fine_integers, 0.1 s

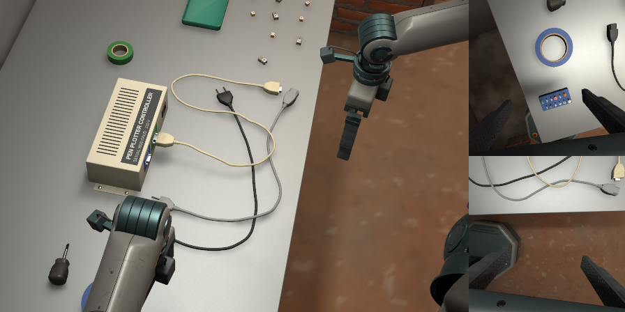R 349 -530 1049, 0 0 -100, 0 -100 0, 128. L 568 -17 1061, 0 0 -100, 0 -100 0, 128. Camera 285 491 2291, 17 -56 -81, -93 -36 5
34906,-52965,104896,-31397,5,13,12800,56780,-1669,106093,-31399,-14,26,12800

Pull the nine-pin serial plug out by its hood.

35844,-52695,104824,-31386,-65,28,12300,56767,-1675,106101,-31405,-12,16,12800
